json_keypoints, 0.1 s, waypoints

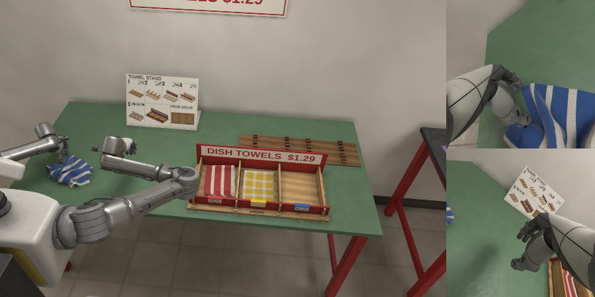R 620 -133 194, 6 0 -100, 100 -1 6, 50, tips 13 18 134, 25 83 135, 7 84 135, -11 84 131. L 733 268 42, -22 -4 -98, -94 -28 22, 67, tips 12 -9 134, 25 -92 136, 7 -92 135, -11 -43 72. Base. Camera -464 -684 1363, 71 7 -70, 11 -99 1
{"right": {"points": [612.8, -132.2, 313.8, 585.2, -132.5, 191.9, 654.7, -133.0, 196.1], "thumb": [13.2, 17.7, 134.4], "index": [24.9, 83.3, 135.2], "middle": [6.9, 83.9, 135.3], "ring": [-11.2, 84.3, 131.1]}, "left": {"points": [759.0, 272.3, 158.7, 692.4, 255.9, 51.1, 773.5, 279.7, 32.1], "thumb": [11.8, -9.4, 134.1], "index": [25.3, -92.3, 135.5], "middle": [6.6, -92.1, 135.0], "ring": [-10.8, -43.5, 71.8]}, "base": [0.0, 0.0, 0.000]}

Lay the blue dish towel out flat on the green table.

{"right": {"points": [613.3, -132.6, 313.2, 585.5, -132.8, 191.4, 655.1, -133.4, 195.5], "thumb": [13.2, 17.2, 134.0], "index": [24.6, 84.2, 135.9], "ring": [-11.1, 83.8, 131.2]}, "left": {"points": [737.5, 263.9, 160.2, 686.7, 253.6, 43.5, 771.8, 271.6, 37.5], "thumb": [11.6, -9.0, 134.0], "index": [25.7, -91.6, 135.4], "middle": [6.6, -91.3, 135.0], "ring": [-10.8, -43.3, 71.1]}, "base": [0.0, 0.6, 0.000]}
